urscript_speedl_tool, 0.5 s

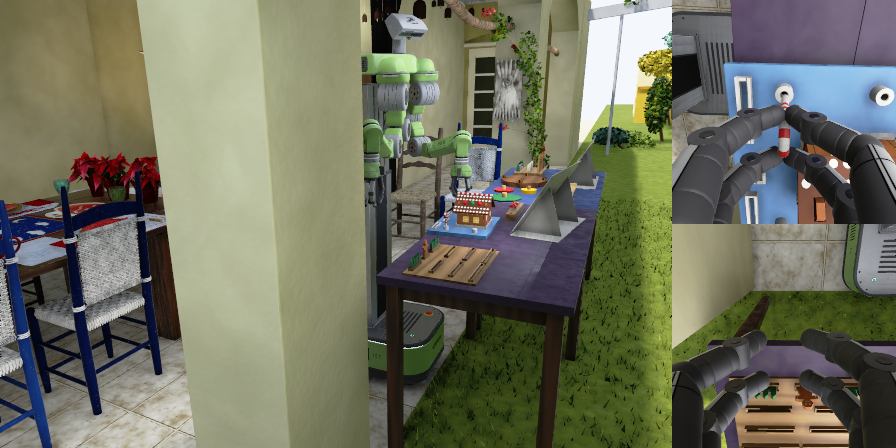R 117 434 1808, 0 100 -1, 46 1 89, 25, tips 18 -20 147, 18 21 147, -18 20 147, -18 -20 146. L 554 533 2275, 0 100 0, 89 0 -47, 0, tips 19 7 147, 18 -7 147, -18 -7 146, -18 7 146. Base. Camera 1447, -1 27 96, 100 4 0

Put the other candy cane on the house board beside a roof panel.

speedl(in_tool([0.000, 0.000, 0.000, 0.00, 0.00, 0.00]), a=5) # right
rq_move(206) # right
set_thumb([0.000, 0.000, 0.000]) # right
set_index([0.000, 0.000, 0.000]) # right
set_middle([0.000, 0.000, 0.000]) # right
set_ring([0.000, 0.000, 0.000]) # right
speedl(in_tool([0.001, 0.001, 0.016, 0.02, -0.01, -0.04]), a=5) # left
rq_move(255) # left
set_thumb([0.000, 0.000, 0.000]) # left
set_index([0.000, 0.000, 0.000]) # left
set_middle([0.000, 0.000, 0.000]) # left
set_ring([0.000, 0.000, 0.002]) # left
set_base([0.000, 0.000, 0.000])
